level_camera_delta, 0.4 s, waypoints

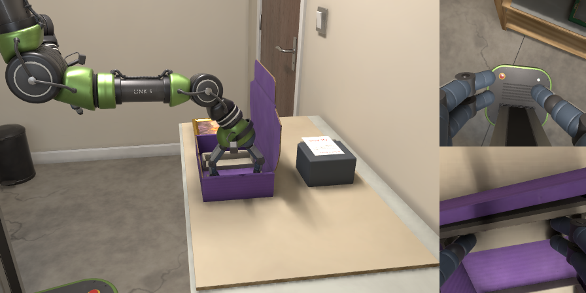R 32 483 863, 0 100 0, -100 0 1, 76, tips 0 -47 146, 12 46 147, -12 46 147. L -414 369 1088, 28 95 15, 39 3 -92, 36, tips 0 27 146, 12 -26 146, -12 -26 146. Base. Camera 1389, -1 42 91, 100 2 0

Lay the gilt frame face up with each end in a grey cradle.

R481500657501471500501t500500500i500500500m500500500 L500500500t500500500i500500500m500500500 B500500500
